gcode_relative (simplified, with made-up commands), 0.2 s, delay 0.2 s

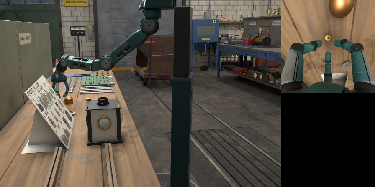R 671 50 82, 0 0 -100, -96 26 0, 36, tips 0 -26 152, 23 13 152, -23 13 152. Base. Camera -254 1669 517, 22 -95 -23, -97 -23 -1

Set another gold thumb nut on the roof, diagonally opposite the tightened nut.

G91 G1 X0.6 Y-0.8 Z-15.3 A0.0 B0.0 C0.0 S35.9
